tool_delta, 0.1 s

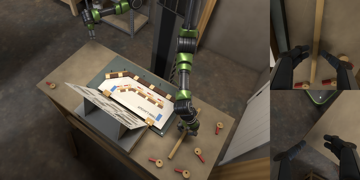R -337 1006 1139, 0 100 0, 17 0 -99, 48, tips 0 -33 146, 12 31 146, -12 32 146. L 288 1036 364, 0 100 0, 80 0 -60, 30, tips 0 24 145, 12 -23 147, -12 -23 147. Base. Camera 1094, -1 85 53, 100 1 0

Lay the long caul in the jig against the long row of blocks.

R500500500500500500499t500500500i500500500m500500500 L500500527500500500499t500500500i500500500m500500500 B500500500
